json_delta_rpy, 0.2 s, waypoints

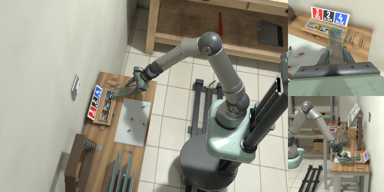R 602 -51 60, 63 30 -72, 43 -90 0, 48. Camera 445 942 1659, 4 -52 -86, -98 -17 6

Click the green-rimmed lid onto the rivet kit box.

{"arm": {"position": {"x": 70.5, "y": 76.0, "z": -0.8}, "rotation": {"roll": 0.0, "pitch": -0.1, "yaw": 45.5}, "grip": 0.35}}
